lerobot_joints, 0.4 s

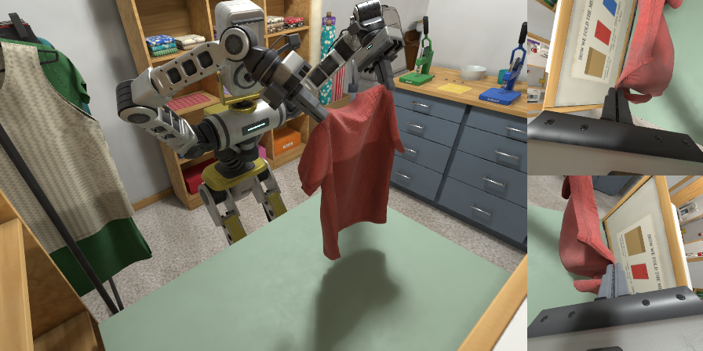R joints 150 35 -114 80 -54 62 -57, 518 -121 1280, 64 42 -64, 70 0 71, 2. L joints 147 34 -108 80 -61 66 -52, 519 111 1278, 65 -38 -65, -71 0 -71, 2. Torso joints 323. Base. Camera 895 -536 1523, -67 47 -57, 61 79 -7
{"right_j1.pos": 150.2, "right_j2.pos": 34.8, "right_j3.pos": -114.1, "right_j4.pos": 79.7, "right_j5.pos": -53.8, "right_j6.pos": 62.3, "right_j7.pos": -56.7, "right_grip.pos": 2, "left_j1.pos": 146.6, "left_j2.pos": 33.7, "left_j3.pos": -107.7, "left_j4.pos": 79.5, "left_j5.pos": -60.9, "left_j6.pos": 66.2, "left_j7.pos": -51.7, "left_grip.pos": 2, "t1.pos": 322.7, "forward.pos": 0.0, "left.pos": 0.0, "turn_left.pos": 0.0}

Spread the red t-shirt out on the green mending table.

{"right_j1.pos": 141.4, "right_j2.pos": 29.4, "right_j3.pos": -112.6, "right_j4.pos": 66.9, "right_j5.pos": -56.1, "right_j6.pos": 58.6, "right_j7.pos": -64.6, "right_grip.pos": 0, "left_j1.pos": 138.6, "left_j2.pos": 28.5, "left_j3.pos": -106.6, "left_j4.pos": 66.9, "left_j5.pos": -63.4, "left_j6.pos": 61.7, "left_j7.pos": -60.0, "left_grip.pos": 0, "t1.pos": 322.8, "forward.pos": 0.0, "left.pos": 0.0, "turn_left.pos": 0.0}
